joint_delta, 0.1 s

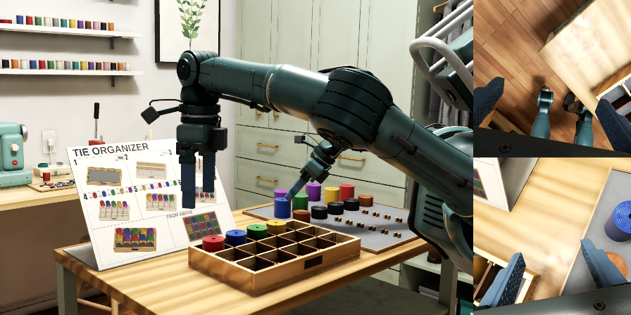R joints 71 97 -66 122 -103 60 32, 438 -426 110, 61 0 -79, -2 -100 -2, 68. L joints 125 27 -112 69 -60 97 -142, 533 183 241, 0 0 -100, 0 -100 0, 110. Torso joints 269. Base. Camera 289 1025 443, 21 -97 -16, -98 -21 2

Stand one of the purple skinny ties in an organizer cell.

R532529462447510504484500 L500501500502499499501500 T501 B500500500
